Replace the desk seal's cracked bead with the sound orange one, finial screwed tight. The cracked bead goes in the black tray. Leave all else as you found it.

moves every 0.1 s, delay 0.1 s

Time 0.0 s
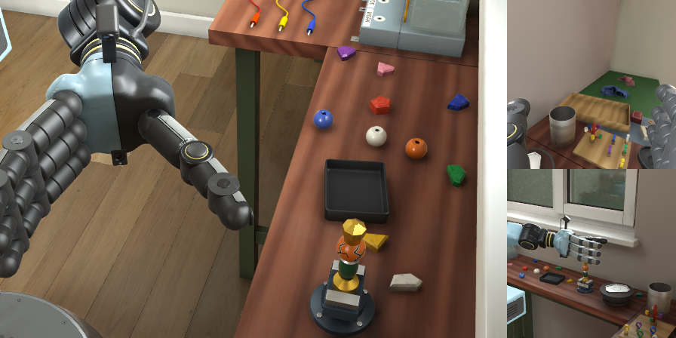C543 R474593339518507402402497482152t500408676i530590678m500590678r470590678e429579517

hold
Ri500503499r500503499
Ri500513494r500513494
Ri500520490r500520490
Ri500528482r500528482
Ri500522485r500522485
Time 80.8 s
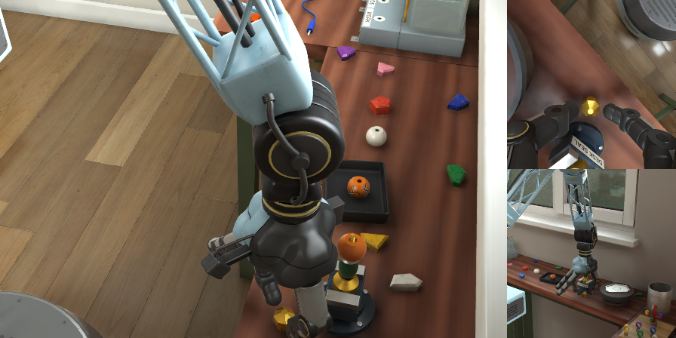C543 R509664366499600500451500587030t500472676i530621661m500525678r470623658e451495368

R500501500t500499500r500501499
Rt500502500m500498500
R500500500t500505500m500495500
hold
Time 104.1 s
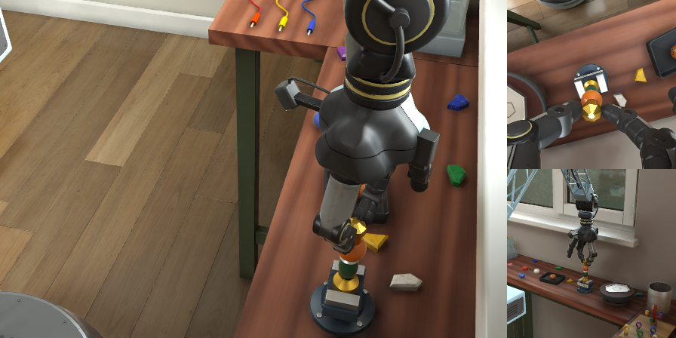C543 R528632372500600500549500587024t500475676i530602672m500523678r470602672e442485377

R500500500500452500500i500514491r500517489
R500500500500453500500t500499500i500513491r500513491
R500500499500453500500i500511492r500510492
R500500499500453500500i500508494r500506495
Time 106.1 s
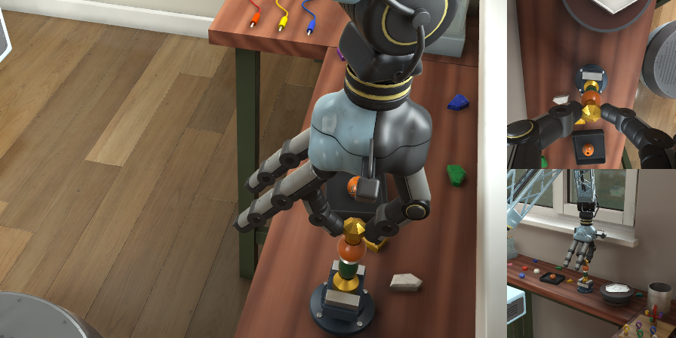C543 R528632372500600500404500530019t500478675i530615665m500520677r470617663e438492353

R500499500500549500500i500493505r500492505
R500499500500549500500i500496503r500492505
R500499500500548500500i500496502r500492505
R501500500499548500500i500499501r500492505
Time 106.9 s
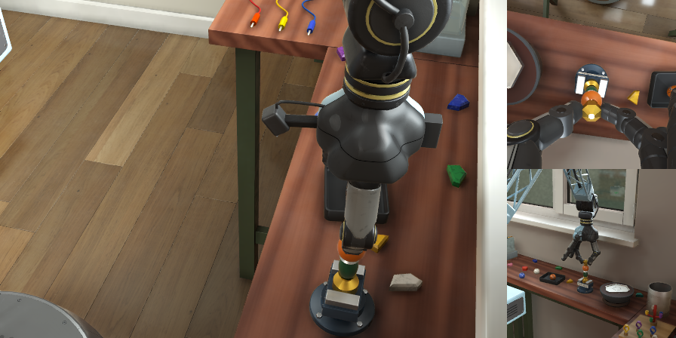C543 R528632372500600500522500598019t500478675i530606672m500520678r470599675e441486372

R501500500500549500500
R501500500500539500500t500505498i500501499m500491497
R500500500500519500500t500501500i500501500m500499500
R500500499t500499500m500501500
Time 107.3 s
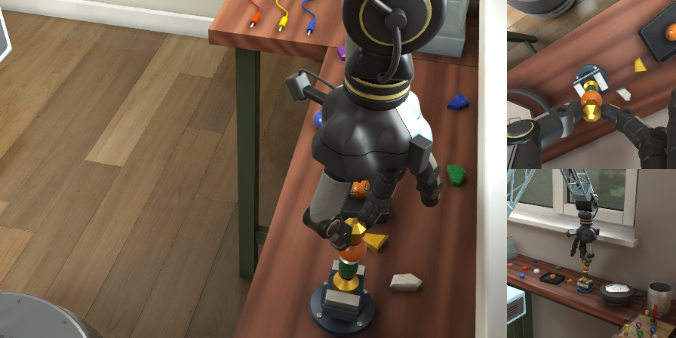C543 R528632372500600500575500566019t500477676i530605672m500520678r470598675e442484380

R500500499500498500500i500501499m500501500
R500500500500488500500t500499500m500501500
R500500500500470500500t500499500
R500500499500456500500t500496500m500504500
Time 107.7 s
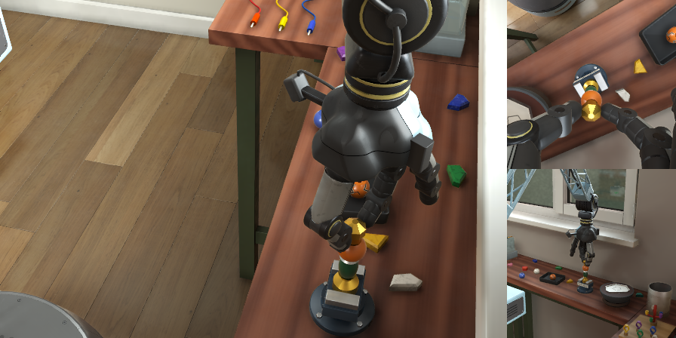C543 R528632373500600500566500575023t500476676i530605672m500522678r470598675e442484380

R500500499500452500500t500496499
R500500500500452500500t500496499m500504499
R500500500500452500500t500498500i500506496m500502500r500509495
R500500500500452500500i500513491r500515491
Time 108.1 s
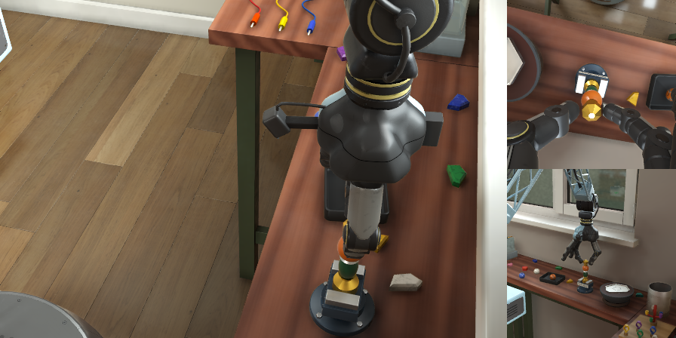C543 R528632372500600500500500600030t500472675i530605672m500526678r470598675e441486372

R500500500500452500500i500514490r500519487
R500500500500452500500i500512491r500517488
R500500500500452500500i500507494r500511491
R500500499500452500500i500505495r500508494
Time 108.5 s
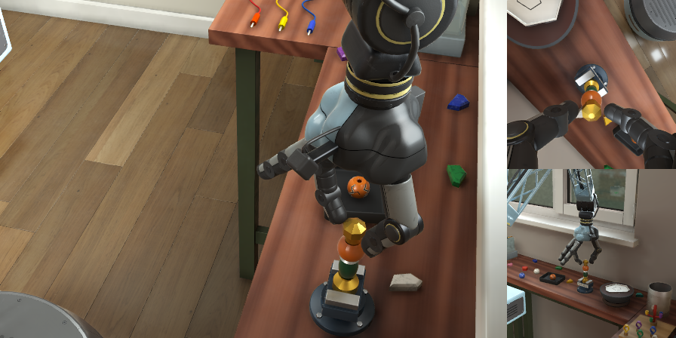C543 R528632372500600500432500574032t500471676i530620661m500527678r470619662e439489362

R500500500500452500500i500504496
R500501500501452500500i500505496r500503497
R500500500501458500500t500502500i500505496m500497500
R500500500500476500500t500505500m500495500
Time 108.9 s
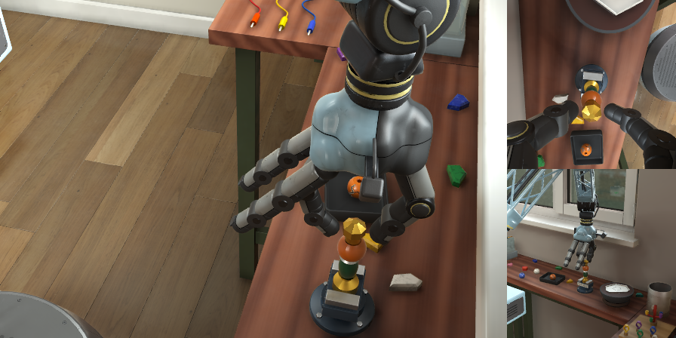C543 R528632372500600500400500510032t500471676i530622660m500527678r470624658e438493352

Rm500495500
Rt500505500m500495500
R499500500500507500500t500505500m500495500
R499500500500525500500t500501500i500501499m500496499r500500501
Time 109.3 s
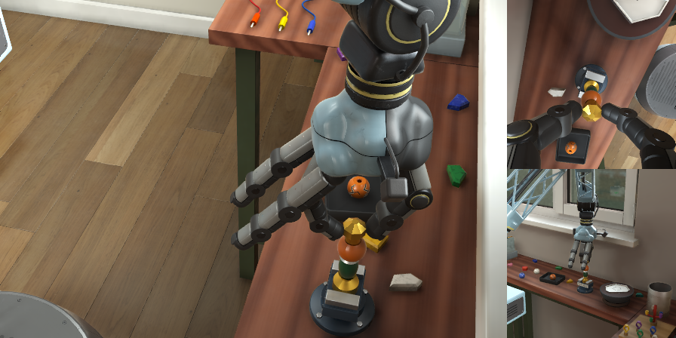C543 R528632372500600500400500500022t500476676i530623658m500521678r470624657e437494350

R500500500500541500500t500505498i500498501m500491496r500496504
R500500500500547500500t500509496i500494505m500486494r500493506
R500500500500548500500i500491507m500485494r500493506
R500499500500548500500t500510497i500493505m500484495r500492506
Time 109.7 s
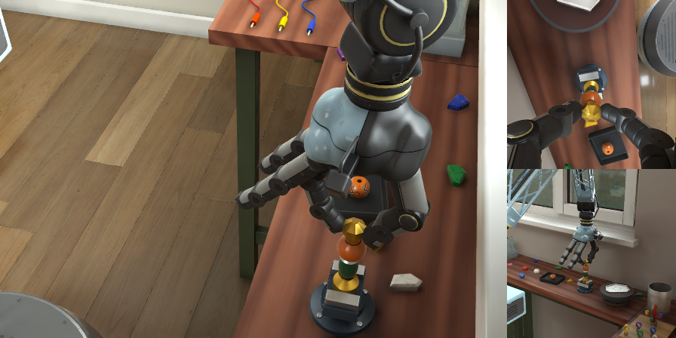C543 R528632372500600500416500555019t500477675i530617664m500520677r470620661e438491357

R500499500500548500500i500495504r500492506
R501499500500548500500i500498501r500492506
R501499500499548500500r500492505
R500500500499547500500i500501499m500484494r500492505
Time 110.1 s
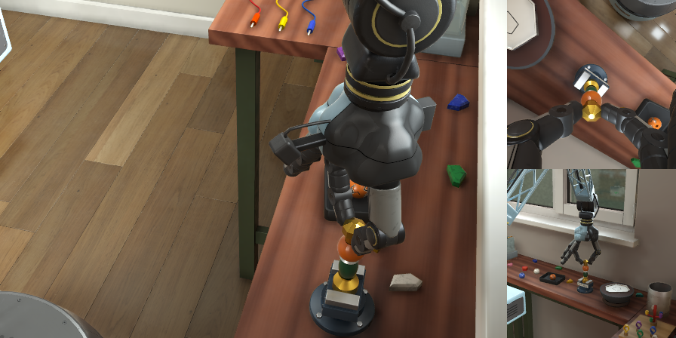C543 R528632372500600500475499597019t500478675i530607671m500520678r470612667e440487366

R501500500500547500500r500492505
R501500500500548500500r500492505
R501500500500548500500i500504497r500492504
R501500500499544500500t500507498i500503498m500488496r500496502
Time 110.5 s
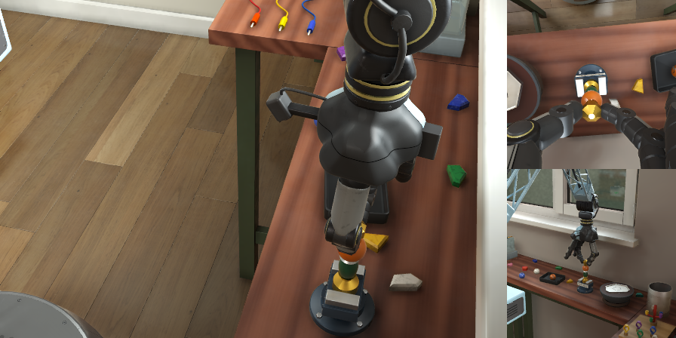C543 R528632372500600500546500589019t500478676i530604673m500520678r470602673e442485375

R500500500499527500500t500502499i500502499m500496499r500502499
Rt500499500i500501499m500501500r500506497
R500500499500499500500
R500500499500494500500m500501500
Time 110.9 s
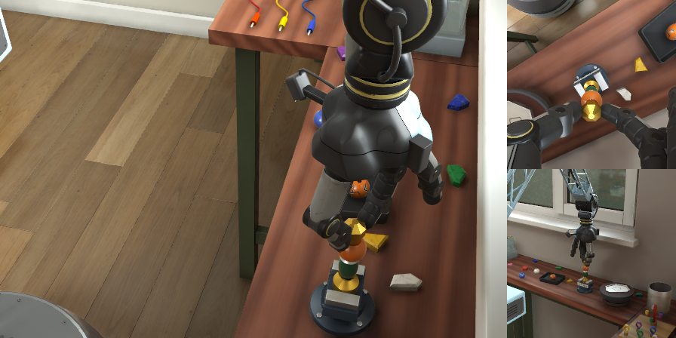C543 R528632372500600500573500569022t500476676i530603673m500521678r470603673e442484380

R500500500500478500500t500499500m500501500
R500500499500461500500t500497500i500504498m500503500r500503498
R500500499500454500500t500494500i500509494m500505500r500509494
R500500500500453500500i500514490r500514491
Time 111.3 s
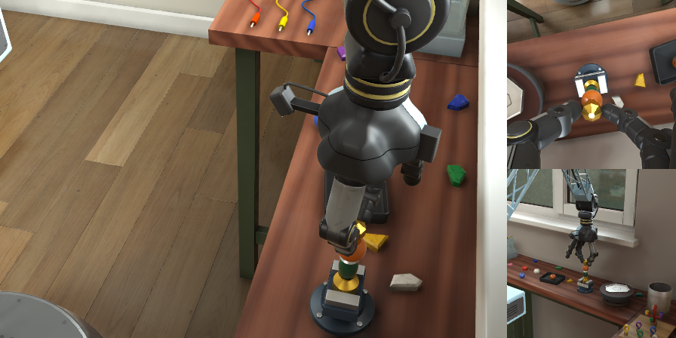C543 R528632372500600500539500592026t500475676i530606672m500524678r470605671e442485377

R500500501500453500500t500497500i500508494r500515489
R500500500500453500500i500515488r500511491
R500500499500453500500i500512490r500507494
R500500499500453500500i500510492
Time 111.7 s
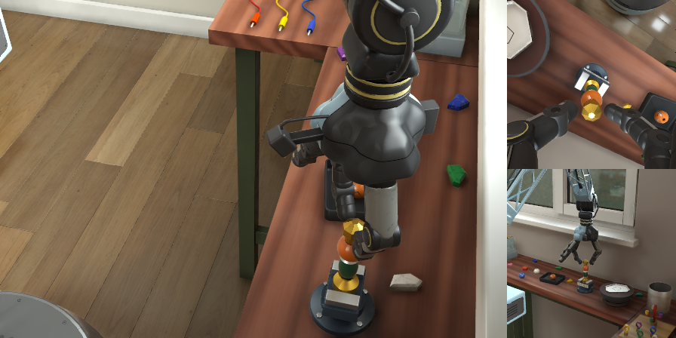C543 R528632372500600500460500592033t500471676i530618663m500527678r470622659e440487365

R500500500500453500500r500503498
R500501500500453500500i500505496
R499500500500453500500
R499500500500453500500
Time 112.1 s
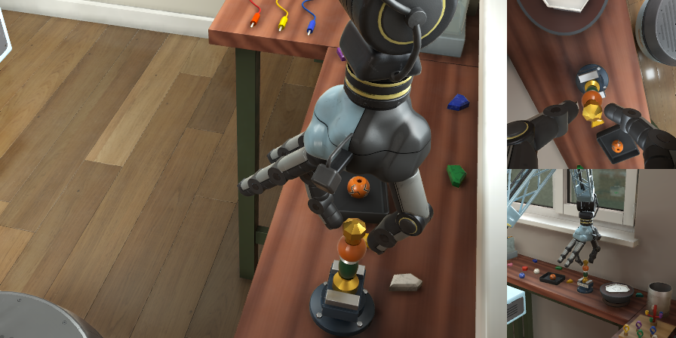C543 R528632372500600499414500550033t500471676i530624658m500527678r470625657e439490358

R500500500501454500500t500501500m500498500
R500500500501469501500t500505500m500495500
R500500500500488500500m500494500
Rt500505500m500494500
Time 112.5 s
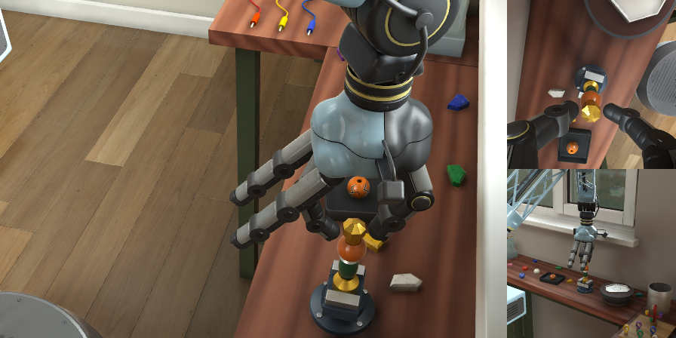C543 R528632372500600500400500497028t500473676i530623659m500524678r470625657e437494349

R500500500500502500500t500505500m500495500
R500500499500517500500t500503499m500496498
R500500500500536500500t500506498i500499501m500490496r500497502
R500500501500546500500t500509497i500495504m500484494r500493506
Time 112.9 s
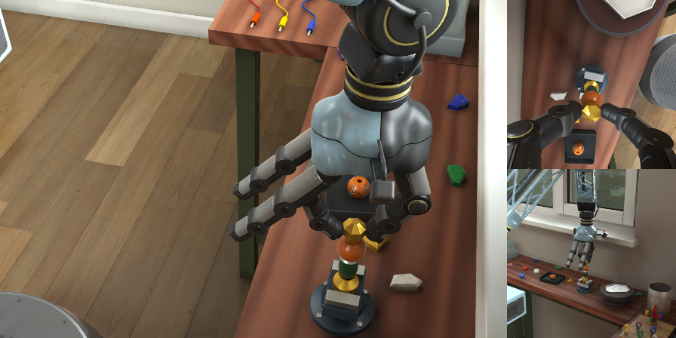C543 R528632372500600500403500523021t500476676i530623659m500520678r470624658e438492353

R500500500500548500500t500510496i500491507m500484494r500493506
R500499500500548500500i500491507m500484494r500492506
R500500500500548500500i500492506r500492506
R501500500500548500500i500492505m500484494r500492506
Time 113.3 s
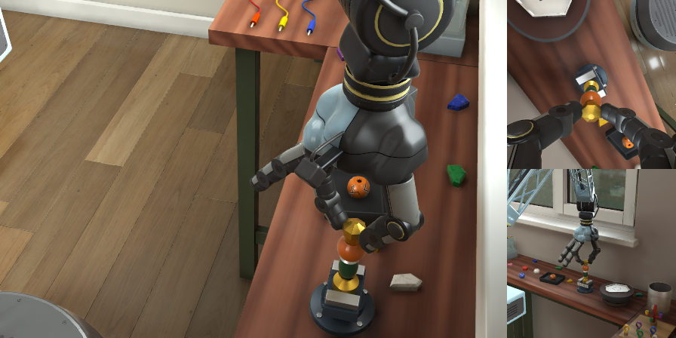C543 R528632372500600500436500577019t500478675i530614666m500520678r470616664e439489360

R501499500500547500500t500509497i500492505r500492505
R501499500500547500500i500492505r500492505
R501499500500548500500i500492505r500493504
R501499500499548500500i500493504r500492504
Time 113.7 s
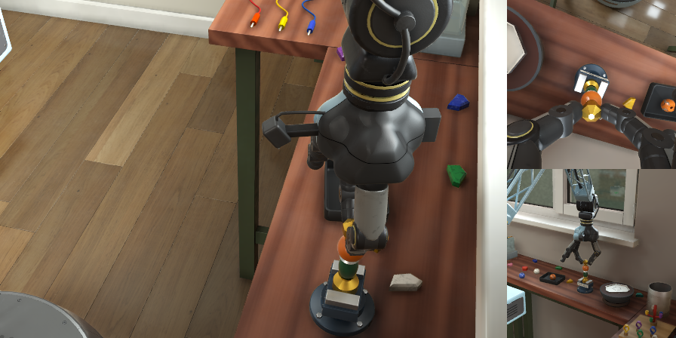C543 R528632372500600501513499599019t500478675i530604672m500520678r470606671e441486372

R501500500499547501500
R501500500500547500500i500498501r500494503
R500499499500535500500t500504499i500501500m500493498r500500501
R500499499500515500500t500501500i500502499m500501500r500504498
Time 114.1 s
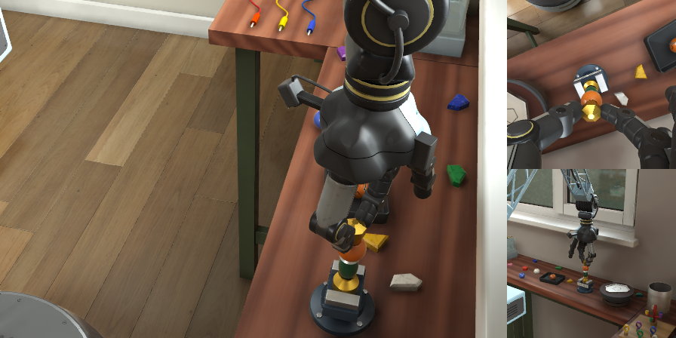C543 R528632373500600500568500573019t500477675i530600675m500520678r470599674e442485378

Rt500499500
R500500499m500501500
Rt500499500
Rt500498500m500501500
Rt500496499m500504499
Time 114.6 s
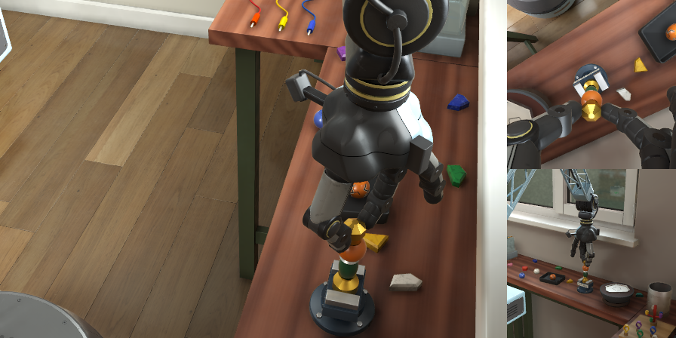C543 R528632372500600500573500569023t500476676i530602674m500522678r470603672e443485380

Rm500505499
Rt500498500i500503498m500504500r500503499
Rt500499500i500513492r500512493
R500500501500499500500t500499501i500515490r500515489
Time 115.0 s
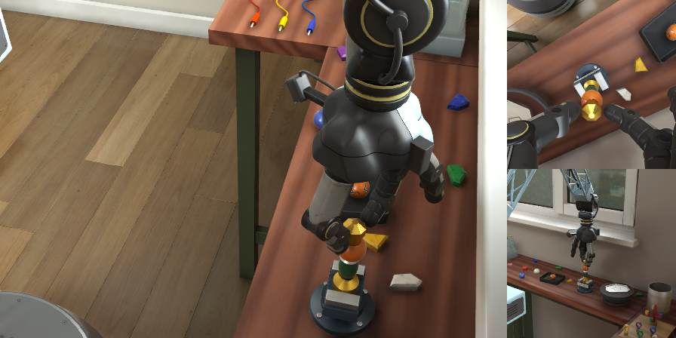C543 R528632372500600500572500569030t500472675i530603673m500526678r470606671e443485380

R500500501500494500500i500514490r500514489
R500500500500477500500i500509493r500509492
R499500499500460500500i500509493r500508493
R499500499500454500500r500508493
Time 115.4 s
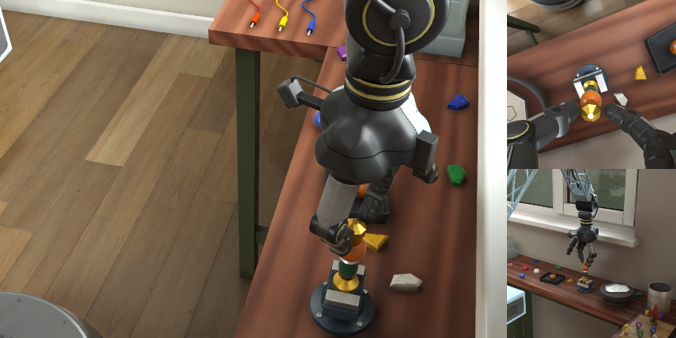C543 R528632372500600500546500589032t500471676i530621661m500527678r470617663e442485376

R500500500500453500500i500504496
R500500500500453500500
R500500500500453500500i500503497r500503497
R500500500500453500500i500505496r500503497
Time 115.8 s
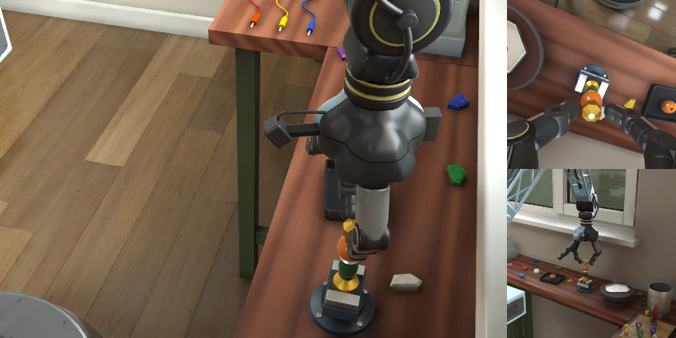C543 R528632372500600500485500599032t500471676i530621660m500527678r470620661e441486370

R500500500500453500500
R500500500500453500500i500503497r500503497
R500500500501453500500r500503497
R500500500501453500500r500503497
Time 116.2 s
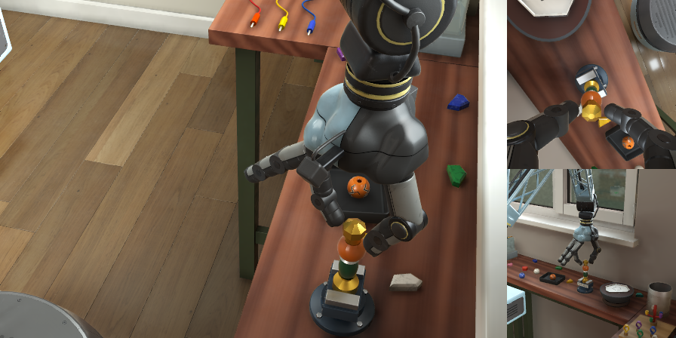C543 R528632372500600500423500564032t500471676i530625657m500527678r470618663e439489360

R500500499500453500500r500503497e497508481
R500500500500456500500t500502500m500499500r500508493
R500500501500471500500t500505500m500495500
Rt500505500
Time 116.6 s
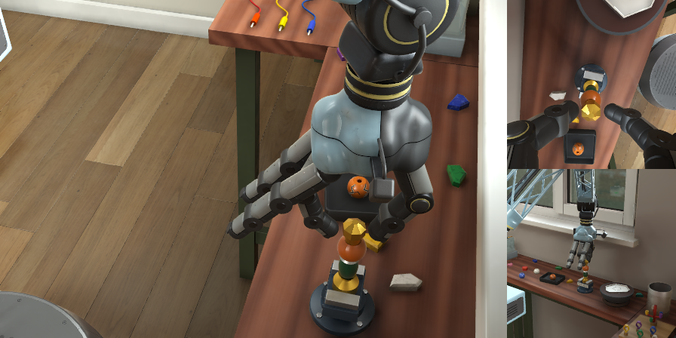C543 R528632372500600500400500502031t500472676i530625657m500526678r470618663e438493351

Rt500505500m500495500
R500500500500502500500t500505500m500495500
R500500500500518500500t500503499i500499501m500496499
R500500500500538500500t500506498i500494505m500491497r500499500
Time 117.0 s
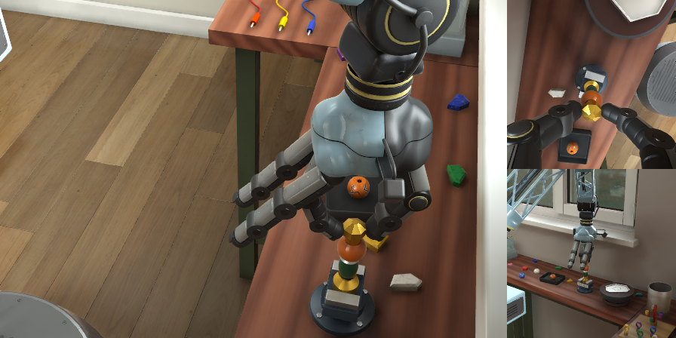C543 R528632372500600500400500502021t500477676i530625657m500522678r470622660e438494350

R500500501500547500500t500510496i500493506m500485494r500495504
R500500500500548500500i500493506m500485494r500492506
R500500500500547500500t500511496i500492506m500484494r500493505
R500499500500547500500i500492506r500496503
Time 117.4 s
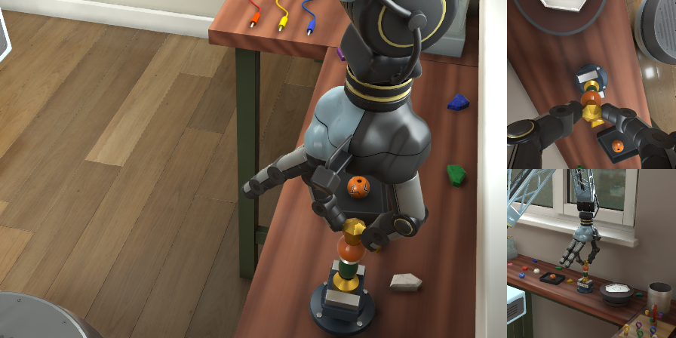C543 R528632372500600500425500566019t500478675i530618662m500520678r470612667e439490359

R500499500500548500500i500492506r500499501
R500499500500548500500i500492505
R500499500500548500500i500492505r500501499
R500499500499547500500i500492505
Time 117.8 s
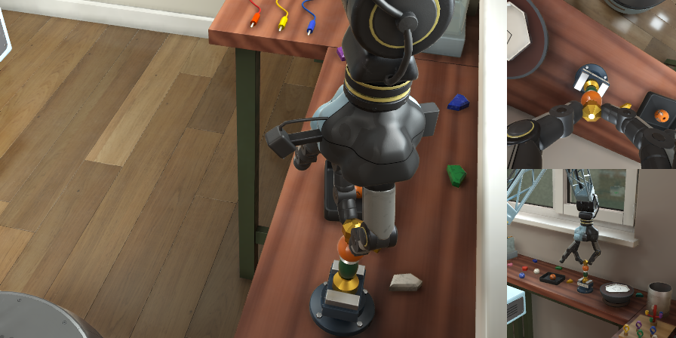C543 R528632372500600501497499600019t500478675i530607670m500520678r470608670e441486370

R500499501499547500500i500492505
R500500501500548500500i500493504r500497502
R500500500500547500500t500509497i500497502m500486495r500496502
R500499500500532500500t500504499i500501499m500494498r500498501
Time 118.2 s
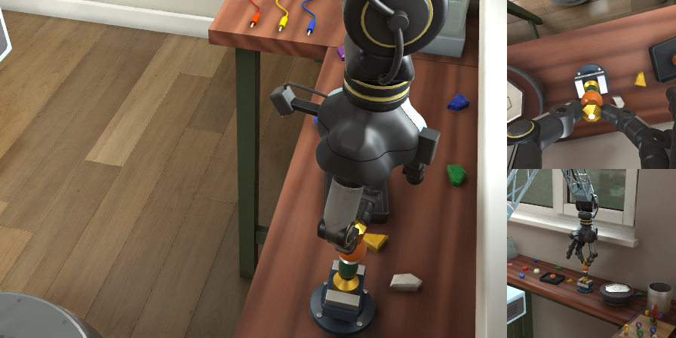C543 R528632372500600500557500582019t500478676i530600675m500520677r470607671e442485377

R500499500500513500500t500499500i500504498m500500501r500502499
R500500500500501500500m500501500
R500500500500497500500t500499500
R500500500500484500500m500501499
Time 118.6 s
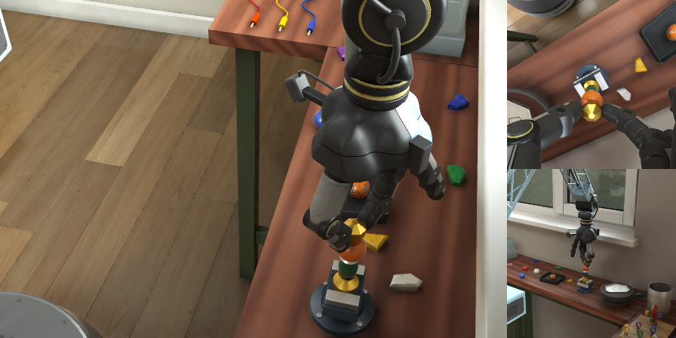C543 R528632372500600500572500569022t500476676i530603673m500522678r470609670e443484381

R500500500500465500500t500498500m500502500
R500500499500455500500t500496500m500504500
R500500499500453500500t500496499r500501499
R500500500500453500500
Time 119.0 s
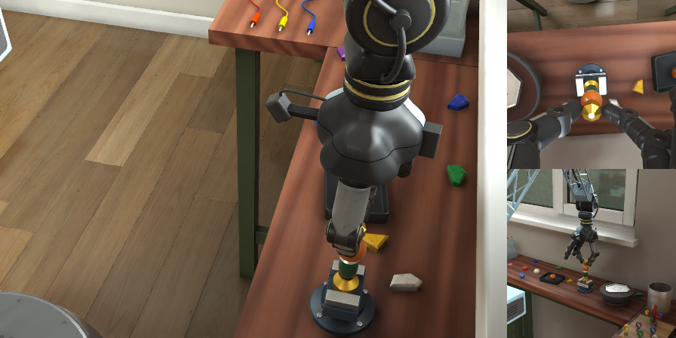C543 R528632372500600500528500596027t500474676i530604673m500524678r470608670e442485375

R500500500500453500500t500498500i500510493r500509493
R500500500500453500500i500515489m500501500r500512491
R500500500500453500500i500517488r500511492
R500500500500453500500i500513490
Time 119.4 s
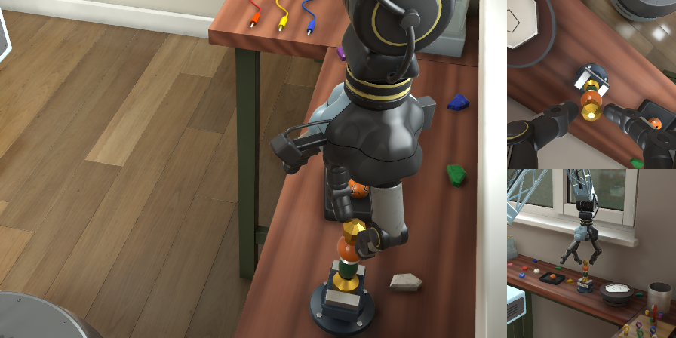C543 R528632372500600500457500590031t500471676i530613666m500526678r470612667e440487366

R500500499500453500500r500512490
R500500499500453500500i500503497r500510492
R499500500500453500500i500504497
R500500500500453500500
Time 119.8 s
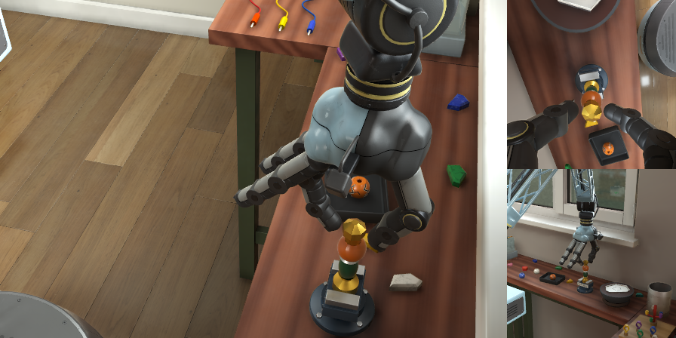C543 R528632372500600500405500530032t500471676i530621660m500526678r470623658e438491355

R500500500500464500500t500503500i500503497m500497500
R500501500501483500500t500505500m500495500r500501499
Rt500505500
R500500500500500500500t500505500m500495500
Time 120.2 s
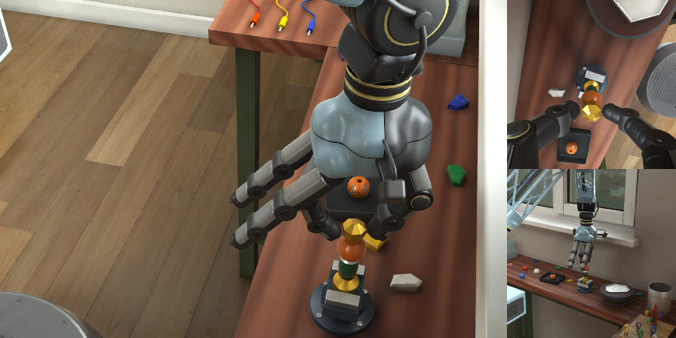C543 R528632372500600500400500497026t500474676i530624657m500523678r470624657e437494350

R500500500500511500500t500505500m500496500
R500500500500531500500t500503499i500499501m500495499r500499501
R500500500500544500500t500506498i500493506m500490496r500495505
R500500500500547500500t500509496m500484493r500493506
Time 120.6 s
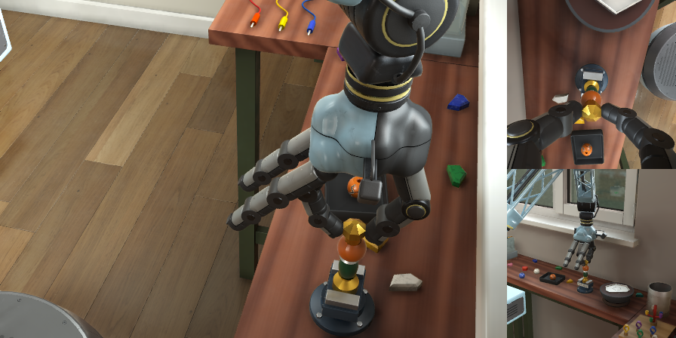C543 R528632372500600500407500536021t500477676i530623658m500521678r470624658e438491355

R500500500500548500500i500492506r500492507
R500499500500548500500t500510496i500492506m500484494r500490507
R500499500500548500500i500492506r500493505
R500499500500548500500i500492505r500494504
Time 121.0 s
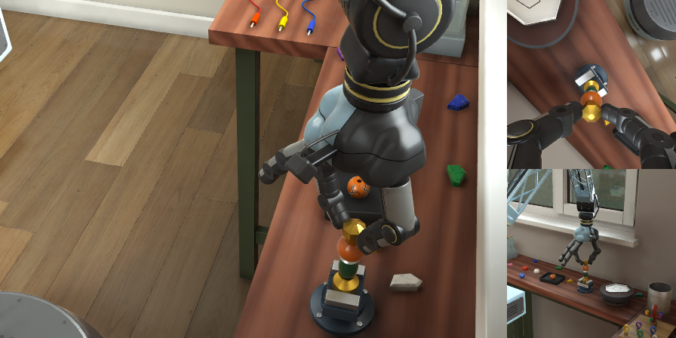C543 R528633372500600500447500585019t500478675i530614665m500520677r470613667e439489362

R500499500500547501500t500509497i500492505r500492505
R500499500500547501500i500492505
R500499500499548500500i500492505r500494504
R500499500499548500500i500492505r500495503
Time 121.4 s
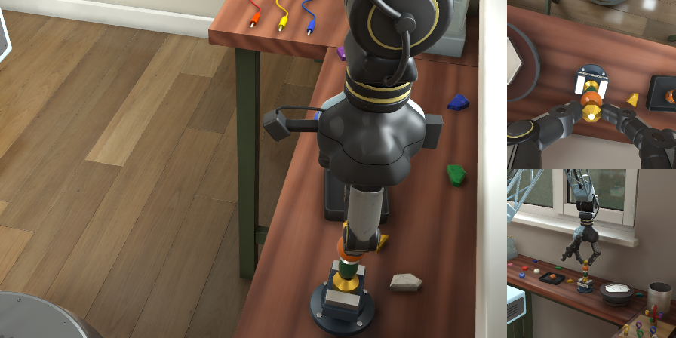C543 R528633372500600501517500599019t500478675i530605671m500520677r470605672e441486371

R500499500500547500500
R500499500500540500500t500506498i500498501m500490497r500499500
R500499500500521500500t500501500i500503498m500498500r500502499
Rt500499500m500501500
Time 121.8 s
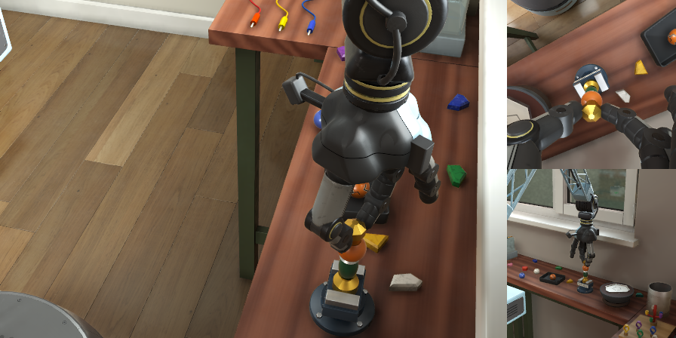C543 R528633372500600500572500569019t500477675i530599675m500520678r470601674e443485380

R500499500500498500500i500504498
R500500500500490500500t500499499m500501499
R500500500500473500500
R500500499500458500500t500497500m500503500
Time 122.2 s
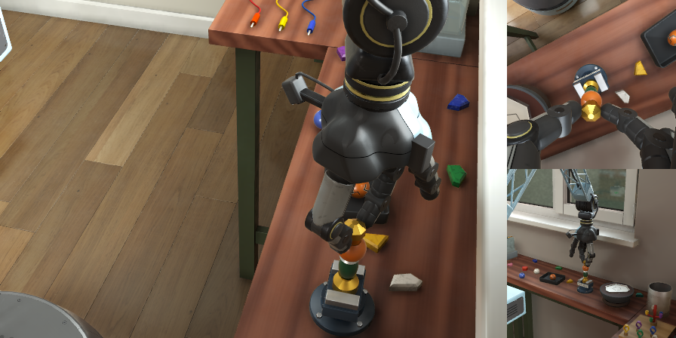C543 R528632372500600500564500577023t500475675i530603672m500522677r470604673e443485379

R500500499500453500500t500496500
R500500500500453500500m500503500
R500500500500453500500t500499500i500501499r500502499
R500500500500452500500t500499500i500511493r500510493
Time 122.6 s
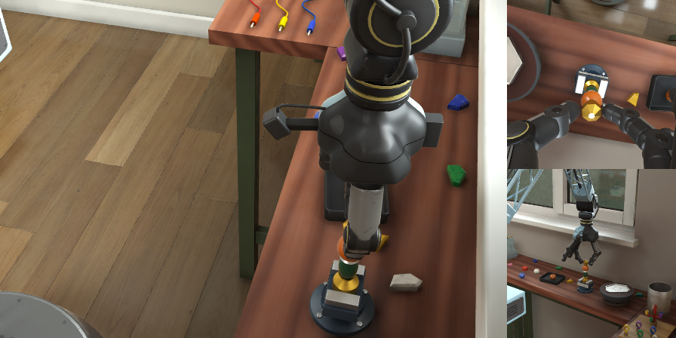C543 R528632372500600500499500600029t500472675i530604672m500525678r470604673e441486371

R500500500500453500500i500514490r500510493
R500500500500453500500i500515489r500509493
R500500500500453500500i500512491r500511491
R500500500500453500500i500508493m500501501r500511491
